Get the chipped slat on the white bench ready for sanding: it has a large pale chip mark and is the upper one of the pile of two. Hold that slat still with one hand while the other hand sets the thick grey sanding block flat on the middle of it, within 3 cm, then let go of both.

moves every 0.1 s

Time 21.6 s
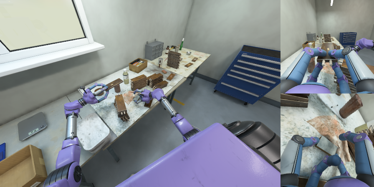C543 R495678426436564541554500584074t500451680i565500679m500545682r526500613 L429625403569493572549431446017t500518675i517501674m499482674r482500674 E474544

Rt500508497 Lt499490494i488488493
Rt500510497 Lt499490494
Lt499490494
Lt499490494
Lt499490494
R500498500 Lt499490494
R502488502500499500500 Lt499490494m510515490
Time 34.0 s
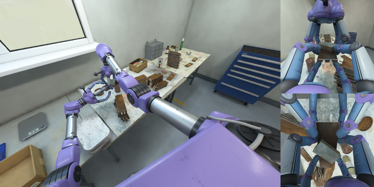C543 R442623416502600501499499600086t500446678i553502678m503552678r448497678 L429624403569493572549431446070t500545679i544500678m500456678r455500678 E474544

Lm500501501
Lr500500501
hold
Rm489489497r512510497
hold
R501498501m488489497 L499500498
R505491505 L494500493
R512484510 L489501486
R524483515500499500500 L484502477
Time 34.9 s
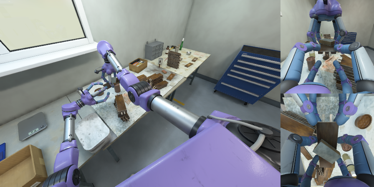C543 R446618419502600501498499600086t500446678i553502678m502552678r448498678 L426625399569493572549431446069t500545679i544500678m500456679r455500679 E474544

R537487517500497500500m488488496r512511496 L481502472
R546498514499495500500 L482502471
R550510511499494500500 L484501474
R550520508499493500500 L487501479
R548524505500492500500 L490500484
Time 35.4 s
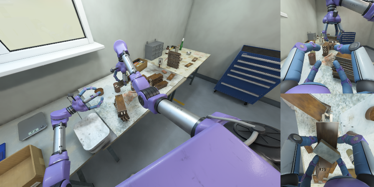C543 R467620425501600501489499599086t500446678i552502678m502552678r448498678 L418625386569493572549431446069t500545679i544500678m500456679r455500679 E474544

R547528503500493500500 L494500489
R545530502499493500500 L496501493
R544533502499493500500 L497500496
R542534500499493500500 L498500497
R541535499499494499500 L499500498
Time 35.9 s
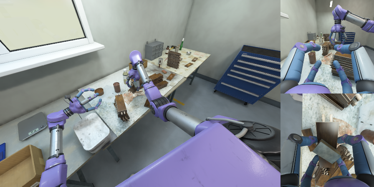C543 R494638426500600500475500597086t500446678i552502678m502552678r448498678 L415626382569493572549431446069t500545679i544500678m500456679r455500679 E474544

R540536499500494499500
R538538498500493500500
R538540497500493500500
R536541496500494500500
R533541496500495500500
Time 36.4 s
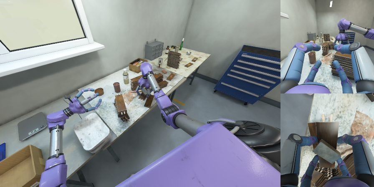C543 R514660425500600500463500593086t500446678i552502678m502552678r448498678 L415626382569493572549431446069t500545679i544500678m500456679r455500679 E474544

R527538496500496500500
R522533496500496500500
R517526496500497500500
R512520497500498500500
R507514498500499500500
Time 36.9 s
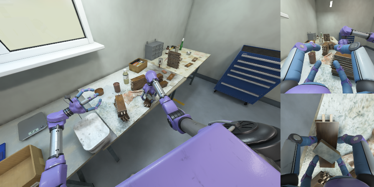C543 R523675423500600500458500591086t500446678i552502678m502552678r448498678 L415626382569493572549431446069t500545679i544500678m500456679r455500679 E474544

R505510498
R503506498
R502504499t501510497r511512497
hold
hold
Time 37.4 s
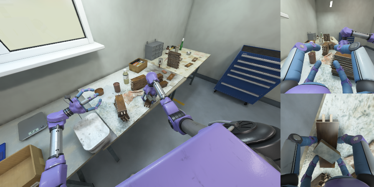C543 R525677422501600500458500591086t500446678i553502678m502552678r448498677 L415626382569493572549431446069t500545679i544500678m500456679r455500679 E474544

hold
hold
Rt500489501i506500501m500506501r494500501
Rt500487501i508500501m500508501r492500501
Rt500486502
Rt500488500i507500501m500508501r492500501
